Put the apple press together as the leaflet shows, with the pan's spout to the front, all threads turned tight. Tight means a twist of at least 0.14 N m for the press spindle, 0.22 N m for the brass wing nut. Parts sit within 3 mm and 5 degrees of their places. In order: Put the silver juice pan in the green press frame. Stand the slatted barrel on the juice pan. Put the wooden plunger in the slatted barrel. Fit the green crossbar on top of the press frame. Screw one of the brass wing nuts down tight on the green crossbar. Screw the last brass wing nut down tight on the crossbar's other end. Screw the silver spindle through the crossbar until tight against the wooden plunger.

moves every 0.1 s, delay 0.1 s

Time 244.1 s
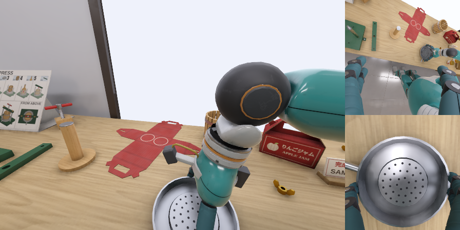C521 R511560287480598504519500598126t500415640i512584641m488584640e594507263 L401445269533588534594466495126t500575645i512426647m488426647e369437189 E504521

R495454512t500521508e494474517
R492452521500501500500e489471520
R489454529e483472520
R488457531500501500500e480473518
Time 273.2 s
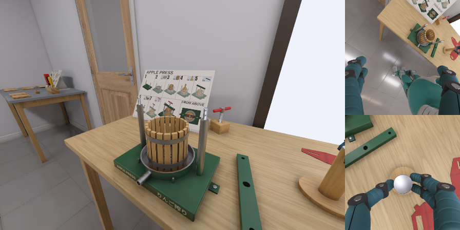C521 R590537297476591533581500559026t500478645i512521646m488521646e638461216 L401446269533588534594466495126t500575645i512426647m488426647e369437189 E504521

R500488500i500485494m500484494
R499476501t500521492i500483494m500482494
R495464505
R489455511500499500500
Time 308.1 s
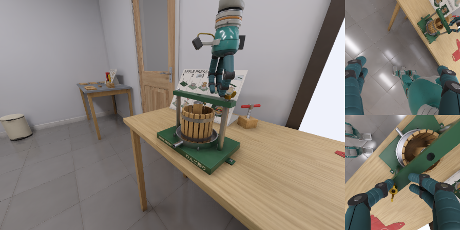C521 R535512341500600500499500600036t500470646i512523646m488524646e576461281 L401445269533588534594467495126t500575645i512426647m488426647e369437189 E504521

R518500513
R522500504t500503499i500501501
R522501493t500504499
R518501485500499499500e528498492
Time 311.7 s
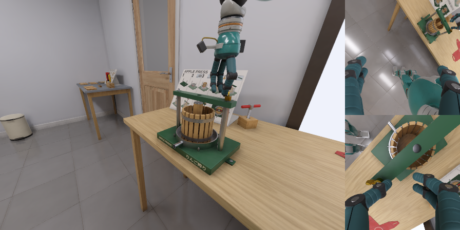C521 R541513345500600500496500600035t500474645i512527647m488527647e577461280 L401445269533588534594466495126t500575645i512426647m488426647e369437189 E504521

R514501483
R504501479e524498492
R495501479t500497501
R486501484t500495501
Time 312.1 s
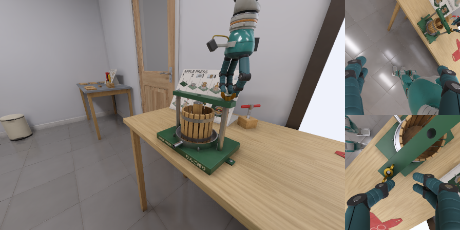C521 R544513338500600501496499600032t500477645i512527647m488527647e587461277 L401445269533588534594466495126t500575645i512426647m488426647e369437189 E504521

R480501491t500494501
R478500501500499500500t500494501
R480500510
R487500517t500498500
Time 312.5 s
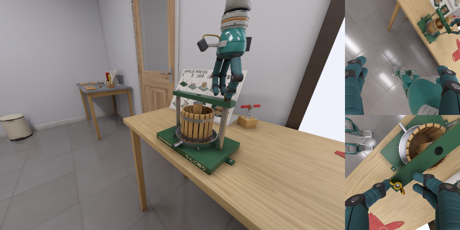C521 R537514337500600500495500600039t500470646i512527647m488527647e584461278 L401445269533588534594467495126t500575645i512426647m488426647e369437189 E504521

R495500521
R506500520t500502500
R515500516500500500500t500504499
R521500508t500505499
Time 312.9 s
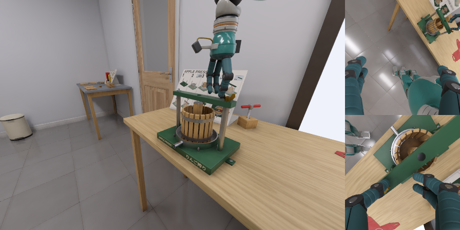C521 R537514345500600500495500600042t500468646i512527647m488527647e574461281 L401445269533588534594466495126t500575645i512426647m488426647e369437189 E504521

R522500499t500506499
R520501490
R514501482t500502500
R504501478500499500500t500499500e525498492
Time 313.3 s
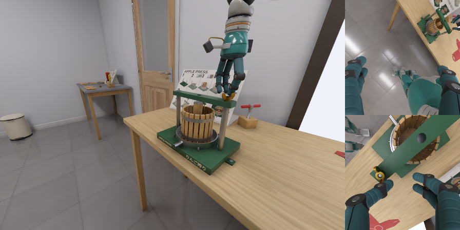C521 R544514343500600500495500600034t500475645i512527647m488527647e580461279 L401445269533588534594466495126t500575645i512426647m488426647e369437189 E504521

R495501479t500497501e517497494
R489501485t500496501
R488501491t500495501
R494501494t500495501
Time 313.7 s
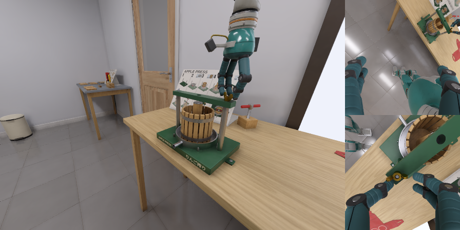C521 R542514336500600500494500600035t500475645i512527647m488527647e587461277 L401445269533588534594466495126t500575645i512426647m488426647e369437189 E504521

R500501494t500495501
hold
hold
R500500500t500501500
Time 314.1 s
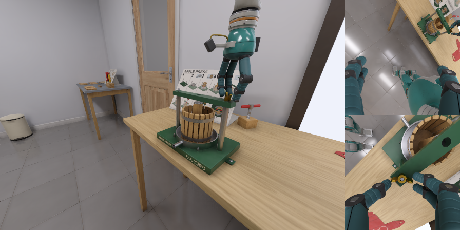C521 R542514334500600500494500600039t500470646i512527647m488527647e589461276 L401445269533588534594466495126t500575645i512426647m488426647e369437189 E504521

hold
Rt500505500i500495500m500496500
Rt500511500i500494500m500495500
R500499500500501500500t500506500i500494500m500495500
Ri500499500m500495500
R499499501500501500500t500499499m500495500
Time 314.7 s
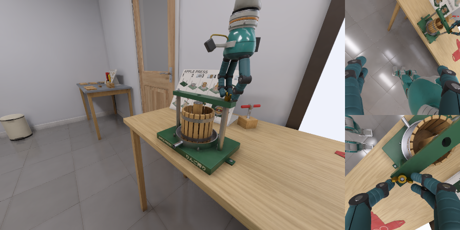C521 R542514334500600500495500600028t500477646i512523647m488522647e589461276 L401445269533588534594466495126t500575645i512426647m488426647e369437189 E504521

Rt500507498i500494498m500497499
R499499500500503500500t500515495i500488496m500493497
R500500499500515500500t500522492i500484494m500488495
R500500498500528500500t500518493i500486496m500489496
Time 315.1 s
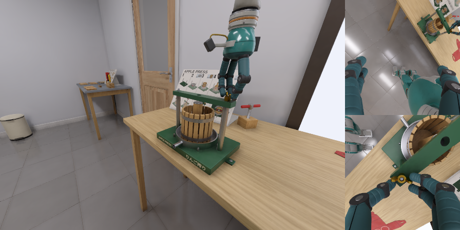C521 R541514334500600500501500600014t500485644i512517645m488516645e589461276 L401445269533588534594466495126t500575645i512426647m488426647e369437189 E504521

R499500498500534501500t500511496i500491498m500494499
R499500499500535501500t500503499i500495499m500500501
R499500499500535500500t500499501i500498500m500504502e500496500
R498500499500534500500t500497501i500500501m500506502
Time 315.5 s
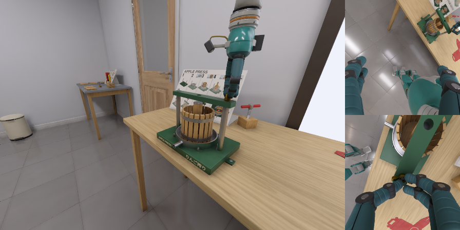C521 R541514333500600500549500587001t500492642i512512644m488508643e589461276 L401445269533588534594467495126t500575645i512426647m488426647e369437189 E504521

R498500499500534500500t500496502i500502501m500506502
R498501499500533500500t500495502m500505502
R497501499500528500500t500494502m500502501
R497501500500520501500t500493502i500503501m500501501
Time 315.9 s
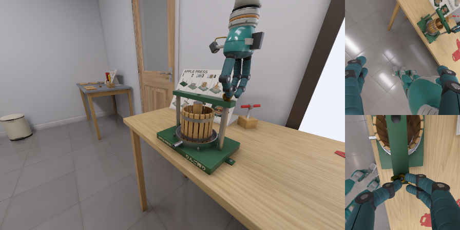C521 R541514332500600500584500554006t500491642i512512645m488515645e589460276 L401445269533588534594467495126t500575645i512426647m488426647e369437189 E504521

R498501500500510501500
Rt500493503i500504501m500501501
Rt500493503
R498501500500501500500
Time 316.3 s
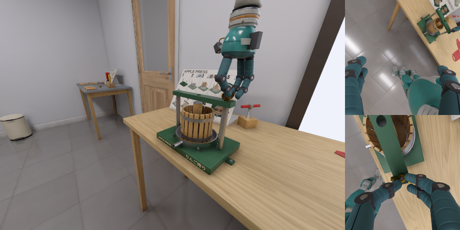C521 R541514332500600500591500542007t500490642i512512645m488516647e590460276 L401445269533588534594467495126t500575645i512426647m488426647e369437189 E504521

Rt500492503
R500500500500500500500
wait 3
R500500500500500500500
hold
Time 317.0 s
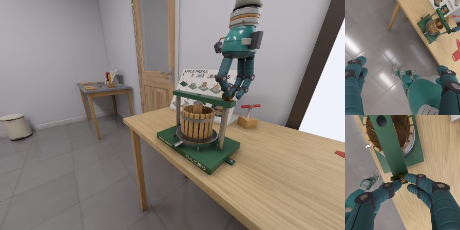C521 R541514332500600500590500543007t500490643i512512645m488516647e590460276 L401445269533588534594467495126t500575645i512426647m488426647e369437189 E504521

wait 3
Rt500491503i500506502m500502500
Rt500486503i500511502m500507500
Rt500481503i500516502m500512500
Rt500480503i500517501m500512500
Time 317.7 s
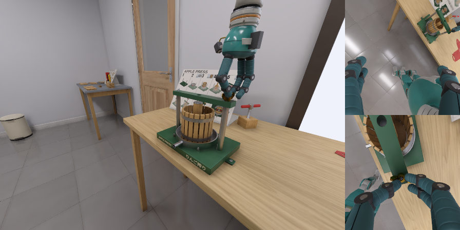C521 R541514332500600500590500544010t500489643i512513645m488518647e590460276 L401445269533588534594466495126t500575645i512426647m488426647e369437189 E504521

Rt500484501i500515500
Rt500493500i500507500
Rt500498500i500502500
Rt500501500i500499500
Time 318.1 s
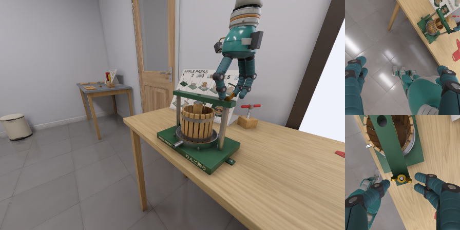C521 R541514332500600500590500543046t500467645i512531646m488530647e590460276 L401445269533588534594466495126t500575645i512426647m488426647e369437189 E504521

hold
Rt500501500
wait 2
R499490500500501500500t500505500i500496500m500496500
R499481500t500505499m500496499
R503480497500498500500t500503500i500497500m500497500
